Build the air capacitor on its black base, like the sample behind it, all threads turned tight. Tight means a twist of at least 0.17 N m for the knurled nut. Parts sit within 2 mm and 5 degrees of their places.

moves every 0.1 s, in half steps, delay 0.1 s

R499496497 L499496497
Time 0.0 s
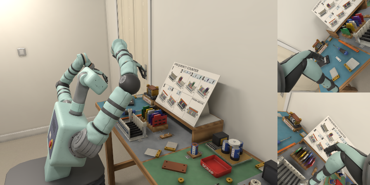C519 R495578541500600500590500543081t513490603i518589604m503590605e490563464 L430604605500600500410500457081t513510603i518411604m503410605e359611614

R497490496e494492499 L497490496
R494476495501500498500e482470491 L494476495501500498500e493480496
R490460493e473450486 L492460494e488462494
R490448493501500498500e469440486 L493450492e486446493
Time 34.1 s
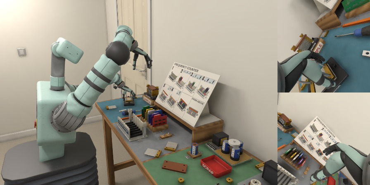C519 R507566531500600500594500534070t513499605i518580606m503581606e485531446 L476648644500600502400500494064t513499605i518423606m503421605e389619614

R558588440500516500500t500501500i500500499m500499500 L494398499
R558590440500516500500t500513500i500492500m500495500 L477388506500494500500
R558590440500514500500t500499499i500500499m500499500 L441402519498486499500e466452514
R558590440500514500500t500505500i500497501m500497500 L410422530498480499500
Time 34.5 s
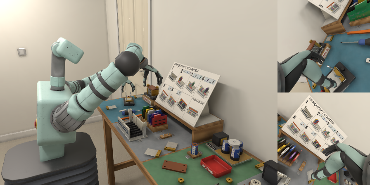C519 R520586518500600501597500523056t513507606i518575606m503577606e493540436 L472627646500600502400500490066t513500605i518421605m503421605e385608618

R557588442500516500500t500491498i500504499m500502499 L397436535497478501500
R557588442500516500500t500494499 L405450532497480501500
R560590441500516500500m500502500 L430466522498484499500
R559588442500514500500 L458478512500490500500
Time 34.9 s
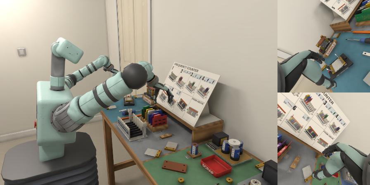C519 R533606506500600501599500511064t513502605i518578605m503578605e499550428 L452615653500600500403501475066t513500605i518421605m503421605e369599618

R558584444500514500500 L482490504
R551574450501514498500 L496496500
R535554462501510498500
R519530476
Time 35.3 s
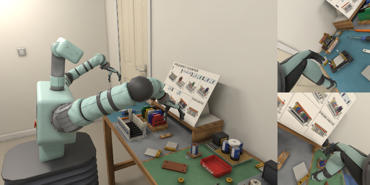C519 R545624495500600501600500501066t513500604i518578605m503579605e503558424 L449613655500600500404500473066t513500605i518421605m503421605e367598618

R505510489
hold
R498496499500502500500
hold
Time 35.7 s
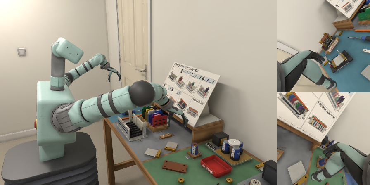C519 R546627493500600501600500500066t513500604i518578605m503579605e503559424 L449613655500600500404500473066t513500605i518421605m503421605e367598618

hold
R499498497
hold
R498496495
R498494495
